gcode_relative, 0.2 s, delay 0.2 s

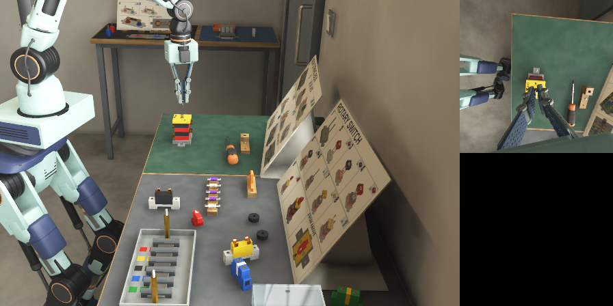R 386 242 148, 1 0 -100, 80 60 1, 8. Base. Camera 956 -1118 681, -25 86 -45, 96 30 2

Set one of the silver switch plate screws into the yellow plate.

G91 G1 X-0.1 Y0.0 Z-2.3 A0.0 B0.0 C0.0 S0.1
